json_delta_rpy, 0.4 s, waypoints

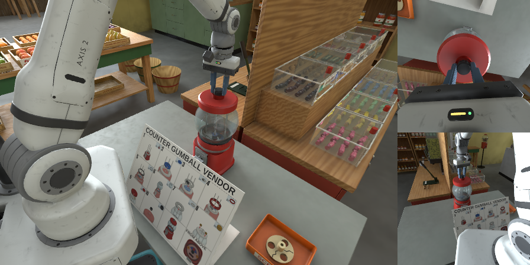R 548 232 363, 0 0 -100, -61 79 0, 32. Base. Camera 191 -361 722, 34 70 -63, 91 -42 2

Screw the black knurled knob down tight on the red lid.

{"arm": {"position": {"x": 0.2, "y": 0.1, "z": 0.7}, "rotation": {"roll": 0.0, "pitch": 0.0, "yaw": 0.1}, "grip": 0.43}, "base": {"forward": 0.1, "left": 0.1, "turn_left": 0.0}}
